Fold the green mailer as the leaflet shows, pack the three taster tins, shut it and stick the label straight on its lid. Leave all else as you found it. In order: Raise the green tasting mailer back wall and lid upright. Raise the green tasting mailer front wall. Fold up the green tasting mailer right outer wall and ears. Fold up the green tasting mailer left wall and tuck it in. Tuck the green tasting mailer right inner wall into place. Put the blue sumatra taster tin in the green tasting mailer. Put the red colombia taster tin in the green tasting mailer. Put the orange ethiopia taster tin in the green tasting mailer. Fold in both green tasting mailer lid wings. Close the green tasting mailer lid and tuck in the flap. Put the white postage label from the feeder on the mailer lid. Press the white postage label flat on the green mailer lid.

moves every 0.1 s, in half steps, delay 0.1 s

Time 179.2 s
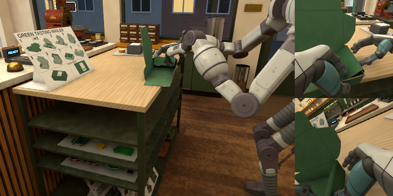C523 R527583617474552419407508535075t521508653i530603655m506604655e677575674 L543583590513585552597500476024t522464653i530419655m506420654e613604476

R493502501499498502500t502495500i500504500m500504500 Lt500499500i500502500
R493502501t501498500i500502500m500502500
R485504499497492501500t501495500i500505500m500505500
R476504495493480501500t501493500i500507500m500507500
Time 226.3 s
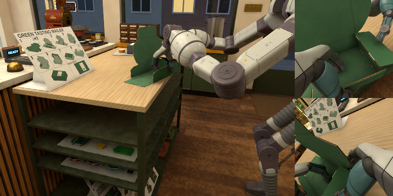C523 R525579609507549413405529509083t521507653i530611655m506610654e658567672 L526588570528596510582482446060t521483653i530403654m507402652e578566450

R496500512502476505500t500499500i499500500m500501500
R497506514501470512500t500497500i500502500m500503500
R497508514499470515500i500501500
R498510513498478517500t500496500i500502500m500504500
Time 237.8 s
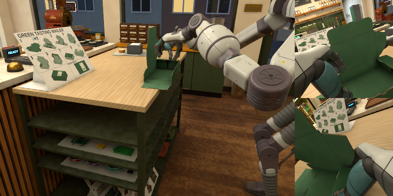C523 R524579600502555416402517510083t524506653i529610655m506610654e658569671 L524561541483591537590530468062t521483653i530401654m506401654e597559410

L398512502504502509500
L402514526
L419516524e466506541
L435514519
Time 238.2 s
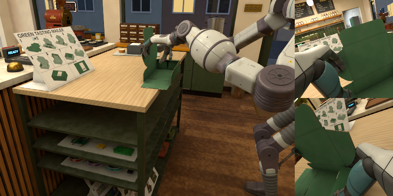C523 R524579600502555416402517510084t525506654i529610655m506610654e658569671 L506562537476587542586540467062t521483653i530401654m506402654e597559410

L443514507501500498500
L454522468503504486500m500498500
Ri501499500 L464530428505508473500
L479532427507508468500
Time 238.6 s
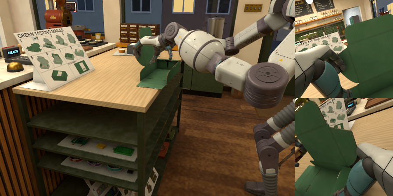C523 R524579600501555416402517510084t525506654i529610655m506610654e658569671 L495564537480588543587537466061t521483653i530402654m506401654e593557413

L493534456510506467500
Rt477510497m499499501 L499538479508504466500m500501500
Ri500499500 L497536487507504468500
Rt477510496 L496534489507504468500
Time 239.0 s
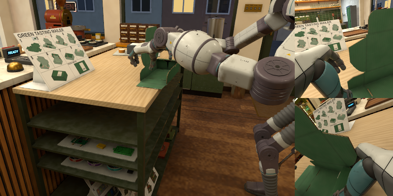C523 R524579600501555416402517510084t525506654i530610655m506610654e658569671 L494571527501587549591519463062t521483653i530401654m506400654e594552408

Rm500499500 L500536496506504470500
L509542522503504477500
Rt477510497i500498500 L516546548498502486500
L514534543
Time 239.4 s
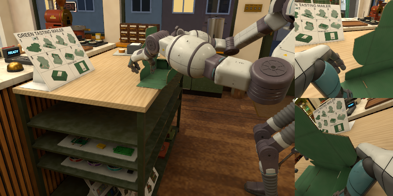C523 R524579600501555416402517510084t524505653i530610654m505610655e658569671 L496577527520583552592502461062t521483653i530401654m506401654e592553411

Rm501499499 L504516520
hold
Rt476511498
hold
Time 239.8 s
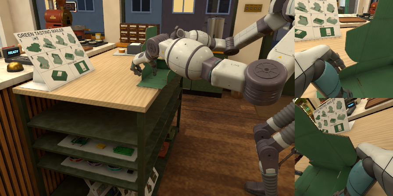C523 R524579600501555416402517510084t524505653i530610654m506610654e658569671 L498581532522583551592499461062t521483653i530400654m506401654e591556414

Rt476511498
hold
Rt476511497 L495504502
Rt476511497 L495506502
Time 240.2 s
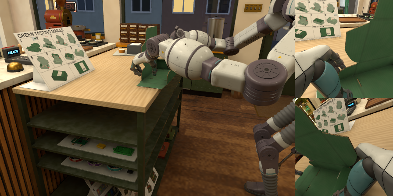C523 R524579600502555416402517510084t524506654i530610654m506610654e658569671 L498581532522583551592499461062t521483653i530400654m506401654e591556414

hold
Ri499499501
Rm500499501
hold
L510504498504504497500e505494489
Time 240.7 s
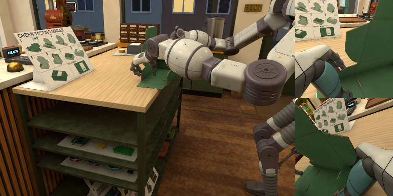C523 R524579600502555416402517510084t524506654i529610655m506610655e658569671 L498582532522583551592499461062t521483653i530400654m506401654e591556414

L531508491507512495500
L555510494512514495500
Ri500498499 L570508508513508493500
Rm499499499 L570506531513502491500i500502500
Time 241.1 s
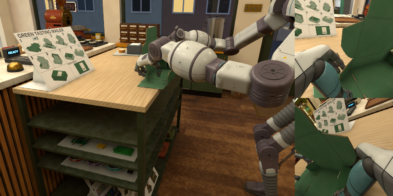C523 R524579600502555416402517510084t524506654i529610655m506610655e658569671 L506582531528579554589500455063t521483653i530399654m506401654e594556411

Rt476512496i501499499 L560504550513500491500
L535504538510500494500
L505498498504496497500i500502500
Rm500499500 L482496460498492499500
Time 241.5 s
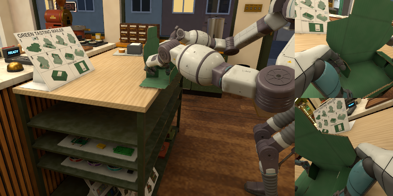C523 R524579600502555416402517509083t524506653i530609654m505610654e658569671 L517582538530574560590499456062t521483653i530401654m506401654e599559409

L474494444496490500500
Rt477512497 L479494449496488500500i500499501
L487494455493486501500i500499500
L494494459492482503500i500499500e516468463
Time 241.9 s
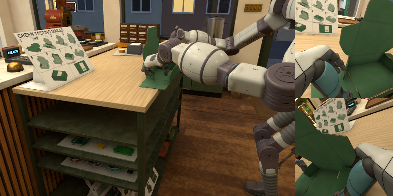C523 R524579600502555416402517510083t524506653i530609654m505610654e658569671 L513580528525576560593498463061t521483653i530402655m506401654e601555403

Rm501499500 L496496460490480502500
Rt476512498i500499501 L504496466490480502500
L516498477492482503500
Ri499499501 L527500487492482503500
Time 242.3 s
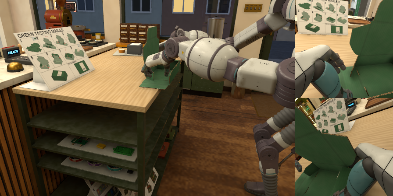C523 R524579600502555416402517510083t524506653i530610655m506610654e658569671 L513579520516580558597498476062t521483653i530401655m506401654e605550396

L532502489490482502500
L530510506492484503500
L524522537496492500500
L516526548
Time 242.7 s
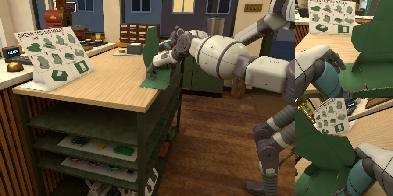C523 R524578600501555416402517510083t524506654i529610655m506610654e658569671 L520580519507583556599500488062t521483653i530401655m506401654e609548392

L504516531
Rt477511496i500499499
hold
Rt477511496 L496502500500500500500
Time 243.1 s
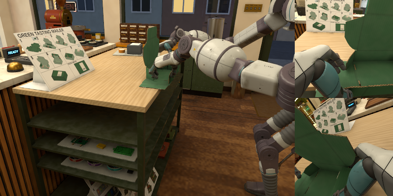C523 R524579600502555416402518510083t524506653i529609655m506610654e658569671 L521582524508583555599499488062t521483653i530401655m506401654e608553396

Ri501500500m499499501
L492504503500498500500
L473508513500492500500
L452510528498488499500
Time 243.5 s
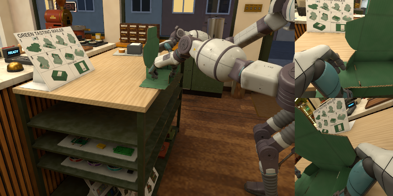C523 R524579600501555416402517510084t524506653i530610654m505610655e658569671 L521582524507583555599499489062t521483653i530401655m506401654e608553396

L452510552496502500500
Ri500499500m500499499 L468506571493520501500t501499500e444514562
Rt477511498 L493502581490532502500
L512500582492532503500t501501500i500498500m500498500
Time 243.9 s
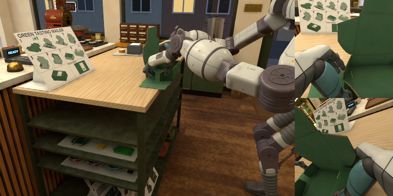C523 R524579600501555416402517510084t524505653i530610654m505610655e658569671 L513583535510585552599499483062t520483653i530401655m506401654e600558406

Rm501499500 L521502578495522502500t502503500i500497500m500497500
L519502573t502503500m500498500
L517502564t502506500i501494500m500496500
L514502556t502506500i501494500m500496500
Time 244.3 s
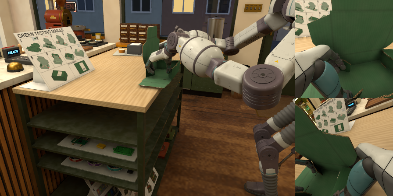C523 R524579600502555416402517509084t524505653i530610654m506610654e658569671 L518583549516587547596499471065t521484653i529399655m506399654e592560417

L507502535t501507500i501494500m500495500
Rt477512497 Li500499500
Lt503508500i500501500m501495500
Ri499500501 Lt503509499i500502500m501495500
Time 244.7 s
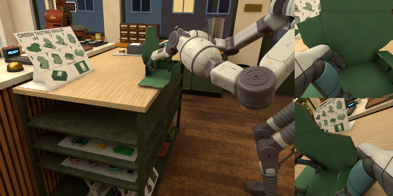C523 R524579600502555416402518509084t524505653i530610654m506610654e658568671 L519583555515587548596499471069t520485653i530393655m505398654e590563422

Lt503510499m501495500
Rt478513497m500499500 L498506499t503508500i500503500m502497500
L488506470t503508500
Ri500498500 L478506433502500501500t503508500e523474445
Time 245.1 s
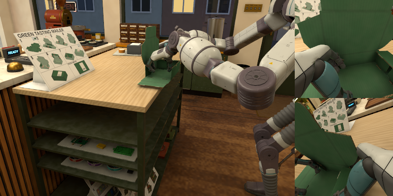C523 R524579600502555416402517509085t524505653i529611655m506610654e658568671 L519583555515586548596499471068t522485653i530396655m506397655e590563422

L468502399512492504500e550470413
Rm499499500 L468502385525486508500t499508499i500498500m499496500e576476399
Ri500498499 L474506393527482514500t498509499i500494500m499496500e584484406
L476504405522480518500t498506500i500491500m499494500e580488422
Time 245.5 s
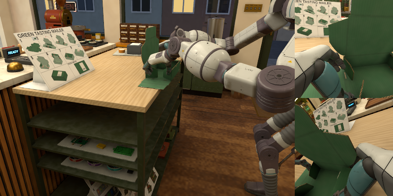C523 R524579600502555416402517510084t524506653i529611655m506610655e658568671 L514583535509581557597506477079t524494653i530396655m507393655e599559408

Ri501497500 L478502415519478521500t498504501i500490500m499492500e575494435
Rm500498500 L480504416519478521500t499504501i500490500m500491500e577500445
L482506417519478521500m500494500e581512456
Ri500497500 L482504417520478523500
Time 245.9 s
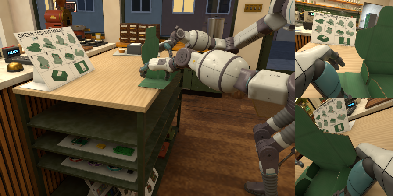C523 R524579600502555416402517509084t524506653i530610655m505610655e658569671 L509582518488573567597522493097t522501653i530384655m506384655e614557394

L483506418518478522500
L486508421517480520500
L489506447512486513500
hold
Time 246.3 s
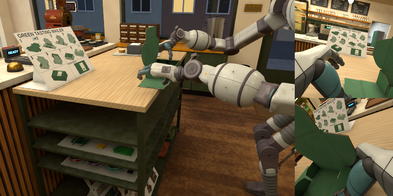C523 R524579600502555416402517510084t524506653i530610654m505610655e658568671 L506582502469561573593535510100t522502653i530382655m506382655e631564390

Rt478513497
Ri500497500
Rm501498499
Rm501498500 L495518488500502500500
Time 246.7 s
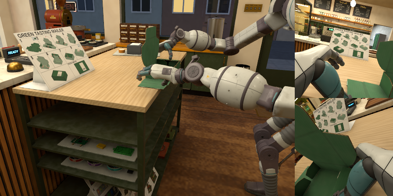C523 R524579600502555416402518509084t524505653i530610654m505610655e658568671 L505582501467560573592536511100t522502653i530382655m506382655e634567390

L491546469500504500500
L491562469
Rt478514498 L494554490
L500532522
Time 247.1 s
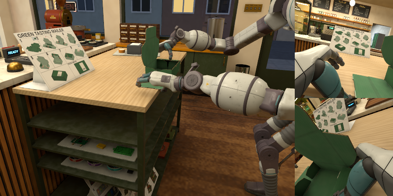C523 R524579600502555416402518510084t524505653i530610654m506610655e658568671 L505590497468560573593537510100t522502653i530382655m506382655e636565388

Ri500497501m500497500 L505514543
L504498540502502496500
L495484522506502492500
Rt478514497 L487468507509506487500
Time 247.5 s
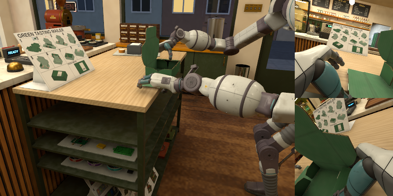C523 R524579600502555416402518509084t524506654i530610655m506610655e658568671 L506592503470560574593535510100t522502653i530382655m506382655e636571393

L484462505511510483500t500499500
L481458515510514480500
L485460535511518479500e426412483
Ri500498500m499499500e511508501 L479470546508520479500t500498500e427434503
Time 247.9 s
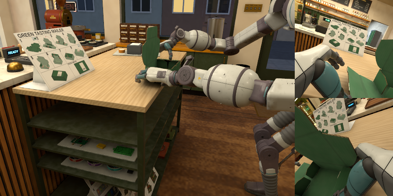C523 R524579600502555416402517510083t524506654i530609655m506609655e658568671 L504584506482557580597524505100t521503653i530382655m506382655e625557388

Rm499499499 L473490549506518483500e429460520
Ri500499499 L461500545504518484500t501498500e436484533
Rm500500499 L460512547504518484500e444518548
Ri500500499 L463510551504522484500
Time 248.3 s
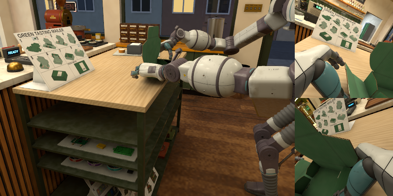C523 R524578601502555416402518509082t523506653i530608655m505608654e658568672 L500581516500554584599512492099t520501653i530382655m506382655e611547390

Rt479514497m501501501 L476514553501526485500t502500500
Ri500501500 L488512555502532487500
L494516555502534487500
Rt480514497 L495514549502528487500
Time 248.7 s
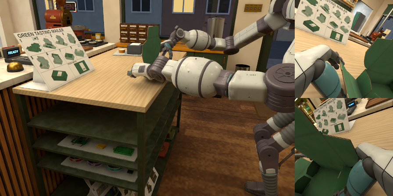C523 R524578600502555416402518509083t523506653i530609654m506610655e658567672 L497583526522552583596503472099t520501653i530382655m506382655e602556403

L496508530500516491500t503500501
hold
hold
Ri500500501
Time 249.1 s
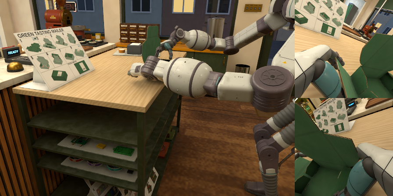C523 R524579601502555416402518509084t523505653i530609654m506610655e658567672 L498584531534550580592499462099t521502653i530382655m506382655e597560412

L496504503t503500500
R496528494t480514498 L502500514497508501500
R496528491 L510496530495518502500
R496528489 L513496536499512497500t503500500
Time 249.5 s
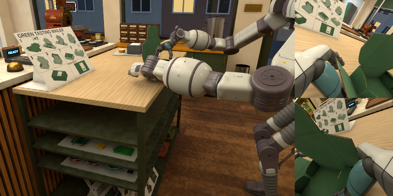C523 R524578600502555416402518509084t523506653i530610655m506610655e658568672 L498583532536551578591499459099t521501653i530382655m506382655e596560412

R496528489 L512500530507496490500e500502500
L512500522510482485500e511496483
L510498521506476483500t502501500e512488477
L505498516502482487500
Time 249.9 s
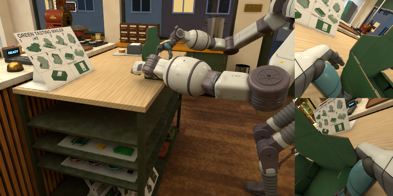C523 R524578600502555416402518509084t523506653i530610655m506610655e657568671 L501582538537545581592495461099t522501653i530382655m506382655e595561414

Rt481514498 L502502510
hold
Ri500500499
hold
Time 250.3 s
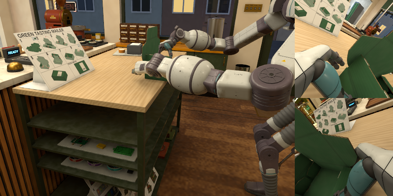C523 R524578600502555416402518509083t523506653i530610655m506610655e657568671 L502581540534544583594491466099t522502653i530382655m506382655e596559412

Lt501500500
Rm499500499
L496498504496496489500
L496492507491492478500
L497486510489488472500t501500500
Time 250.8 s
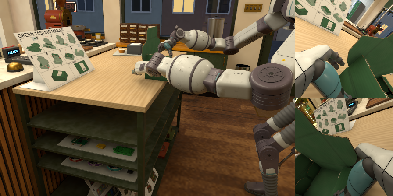C523 R524578600502555416402518509083t523506653i530610654m505610654e657568671 L502581540535543583594486468100t522502653i530382655m506382655e595558411

Rm501500501 L497488510488488471500
L498492513489486477500t501500500
L497494514493484483500
L498498517494482486500
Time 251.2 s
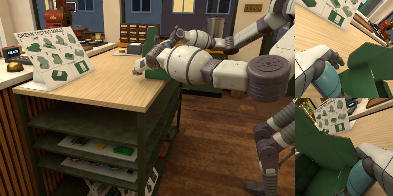C523 R524578600503555416402518508084t523506653i530610654m506610655e657568671 L502578541535543583592468478101t519504653i530382655m506382655e591551411

Rt482514498 L499498520495482488500t505497501
L501500521496478496500t506496501
L505508521495476502500t507495501
L509510522496476507500t508494501
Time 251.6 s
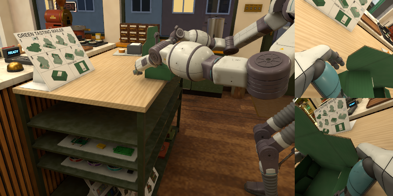C523 R524578599503555416402518508084t523506653i530610654m506610655e657567671 L502577543527543586592462490102t519505652i530382655m506382655e590548410

L508510520496476512500
Ri500499501 L508514515496476516500t502495501
Rt482513498 L507516513494480521500t499496501e517524497
Rm499499500 L504512511495486518500t498497501e512520499
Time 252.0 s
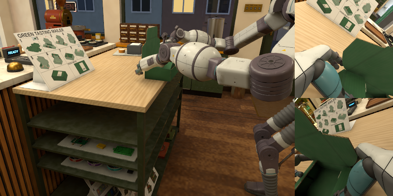C523 R524578600502555416402518509083t523506653i530610655m506611655e657568671 L504578546510547588595470505099t526501653i530382655m506382655e592549408

Rm499499499 Lt497498501e506512501
Rt482512498 Lt496499500
Rt482512498m500499499 Lt495499500
Rm500499500 L497508501t495500500
